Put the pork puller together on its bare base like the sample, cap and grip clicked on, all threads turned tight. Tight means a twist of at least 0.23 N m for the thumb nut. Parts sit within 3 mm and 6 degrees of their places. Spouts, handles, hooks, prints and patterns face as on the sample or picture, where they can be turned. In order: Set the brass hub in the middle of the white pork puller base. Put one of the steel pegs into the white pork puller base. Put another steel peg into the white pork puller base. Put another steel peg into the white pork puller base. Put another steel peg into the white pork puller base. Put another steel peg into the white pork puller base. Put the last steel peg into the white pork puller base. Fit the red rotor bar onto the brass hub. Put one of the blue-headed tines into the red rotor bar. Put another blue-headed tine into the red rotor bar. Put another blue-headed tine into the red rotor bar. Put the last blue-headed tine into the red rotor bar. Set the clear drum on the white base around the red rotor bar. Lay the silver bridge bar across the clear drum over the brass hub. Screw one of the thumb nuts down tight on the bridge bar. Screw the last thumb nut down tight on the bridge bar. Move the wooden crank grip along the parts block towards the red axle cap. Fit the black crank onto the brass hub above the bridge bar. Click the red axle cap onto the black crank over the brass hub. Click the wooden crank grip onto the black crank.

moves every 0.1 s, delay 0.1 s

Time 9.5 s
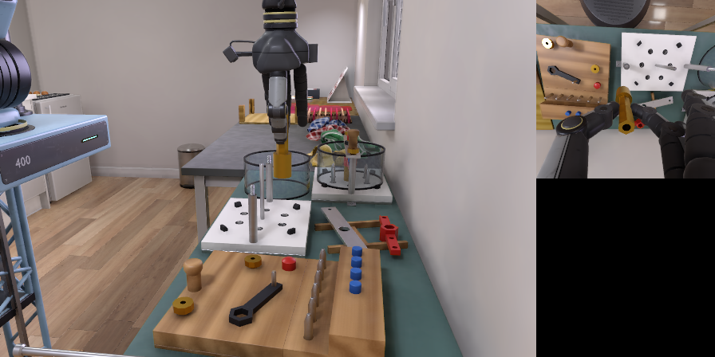C517 R505537452502600504516495599013t500479675i530599675m500516678r470599675e412396443

R487491540501499501500
R490493533
R491494528501499500500
R493495523
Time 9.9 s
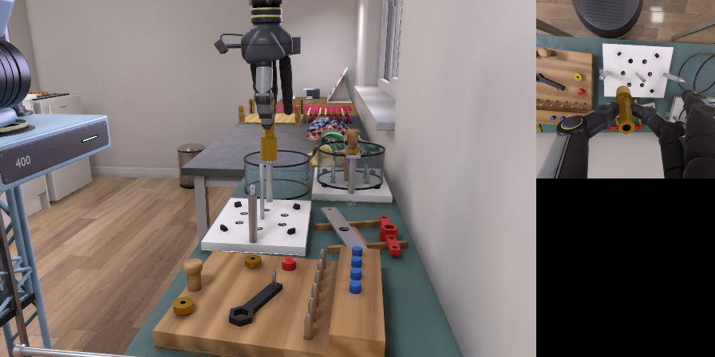C517 R500534469501600505515495599013t500479675i530599675m500516678r470599675e409394448

R494496519
R495497517
R495499515
R496501512
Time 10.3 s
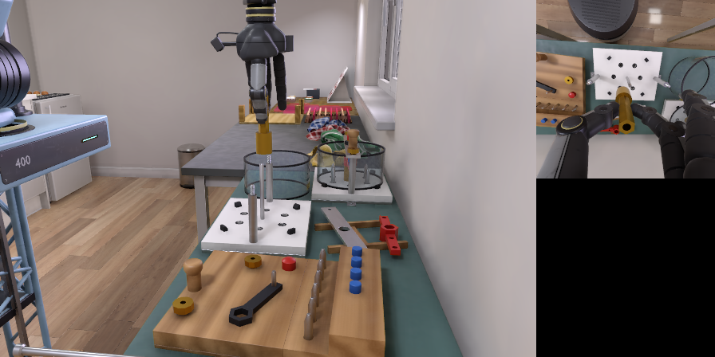C517 R498533477501600505515495599013t500479675i530599675m500516678r470599675e408394450

R497505509500499500500
R498508506
R499508502
R499505499
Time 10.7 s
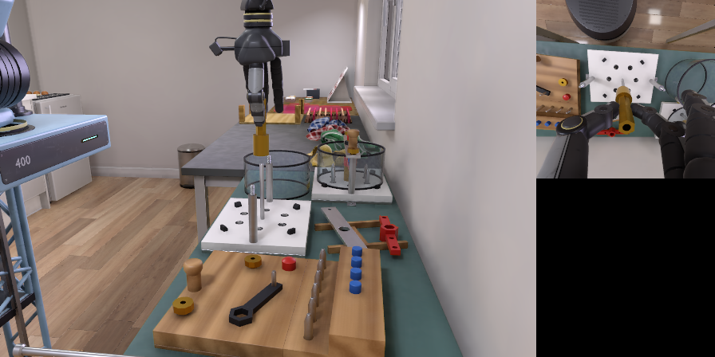C517 R496537481501600505514495599013t500479675i530599675m500516678r470599675e410395450

hold
R500498500
hold
hold
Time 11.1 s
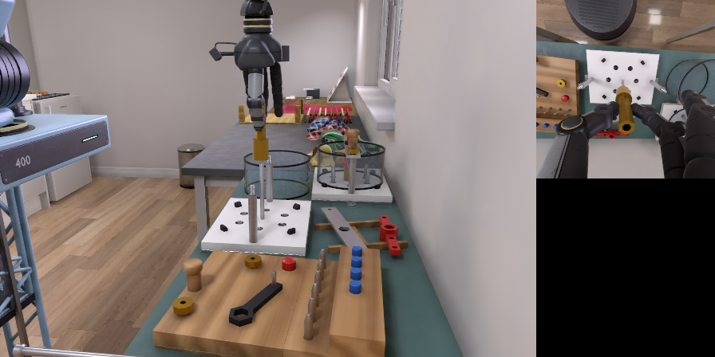C517 R496538481501600505514495599013t500479675i530599675m500516678r470599675e411395450

hold
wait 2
R499499499
hold
hold
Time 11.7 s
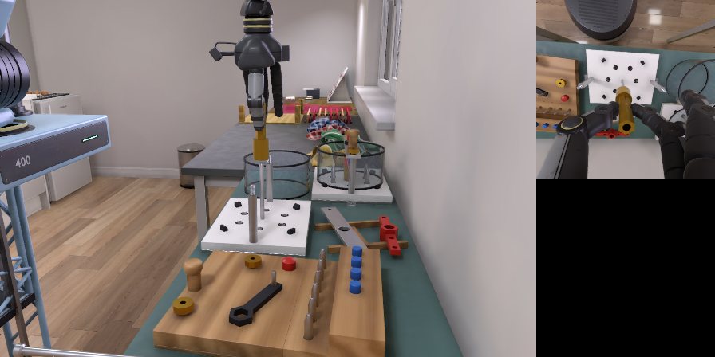C517 R496538481501600505514495599013t500479675i530599675m500516678r470599675e411395450

hold
R500500500
R500503500501501500500
R500506499
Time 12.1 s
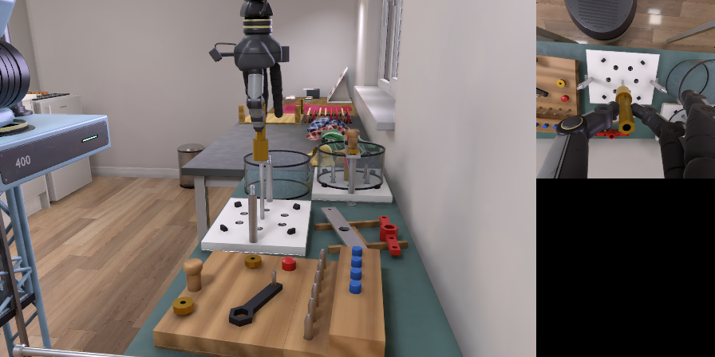C517 R496539481501600506514494599013t500479675i530599675m500516678r470599675e411395450

R500506499
R500505500
R500504500
R499502499
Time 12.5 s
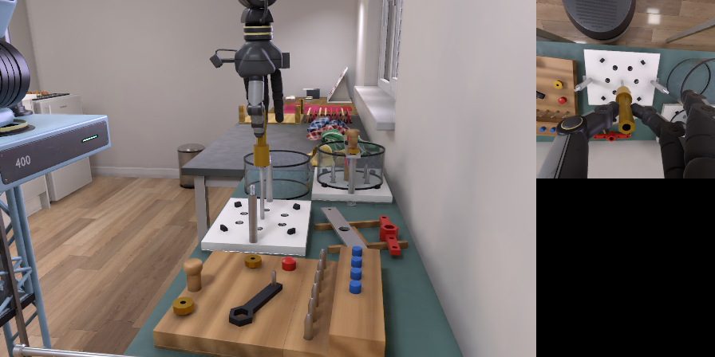C517 R497542481501600506515494599013t500479675i530599675m500516678r470599675e414396450

hold
hold
hold
R500503500
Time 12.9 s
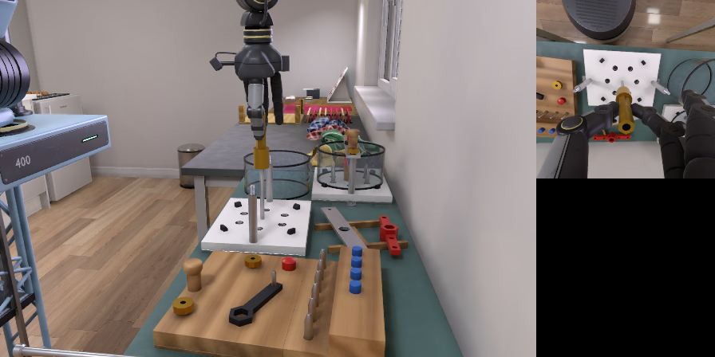C517 R496543480501600506515494599013t500479675i530599675m500516678r470599675e414396450

R500511500
R500522500
R500530500
R500536500
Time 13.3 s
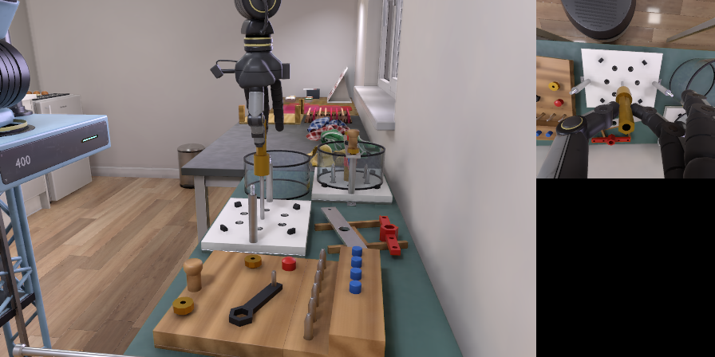C517 R496551480501600506515494599013t500480675i530599675m500516678r470599675e421399450

R499538500
R499535500e525515506
R499530500e522513506
R499522500e517511504
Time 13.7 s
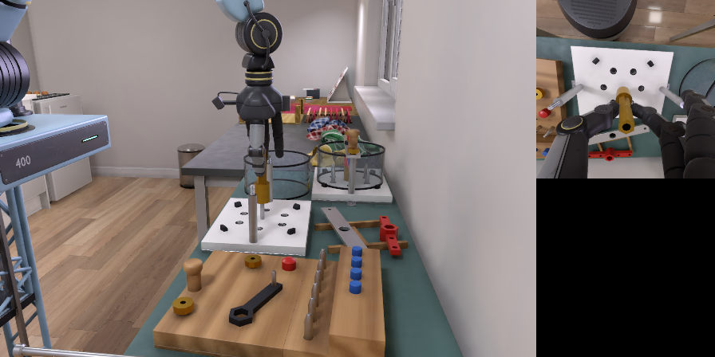C517 R497567481500600506515494599013t500480675i530599675m500516678r470599675e433406452

R500517499t500517493m500475488e512508502
R500511500t500506498m500491497e508506502
R499507500t500499500m500500501e504503501
Rm500501500e501501500
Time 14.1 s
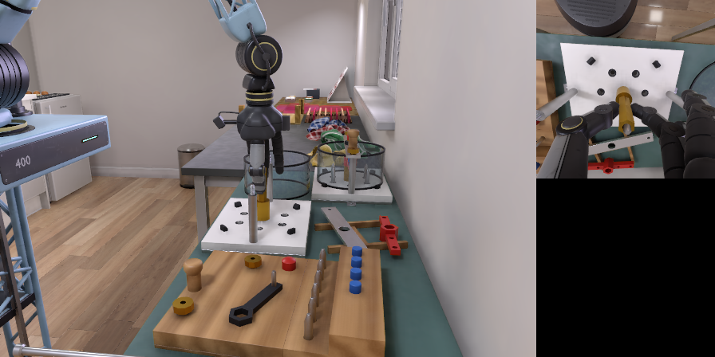C517 R497575481501600506515494599014t500479676i530599675m500516678r470599675e437409453

Rt500499500
R500502500t500499500m500500499
Rt500497500m500502499
Rt500493500i500508495m500508500r500508495
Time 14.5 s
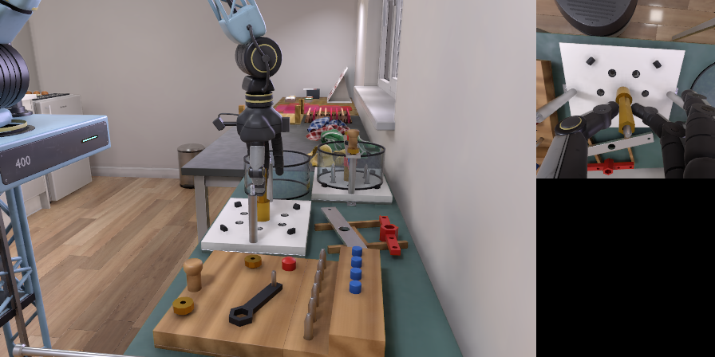C517 R496575480501600506515494599018t500477676i530599675m500518678r470599675e437409453

Rt500488500i500514491m500514500r500514491
Rt500492500i500519487m500510500r500519487
Rt500496500i500515489m500505500r500515489
Ri500512490r500512490
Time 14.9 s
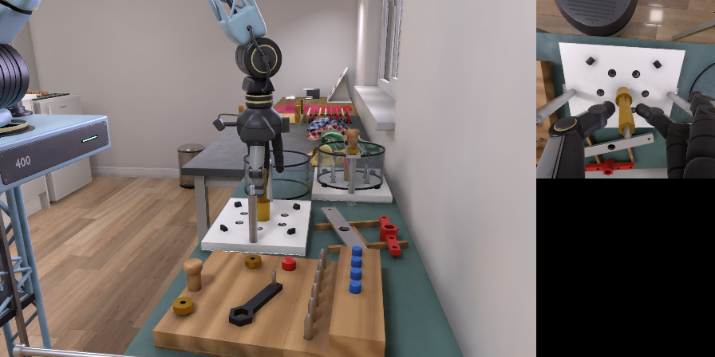C517 R496575480501600506515494599038t500468676i530614666m500530678r470614666e437409453

R500496500i500508494r500508494
R500490500i500505496r500505496
R499483500i500503498r500503498
R499475499
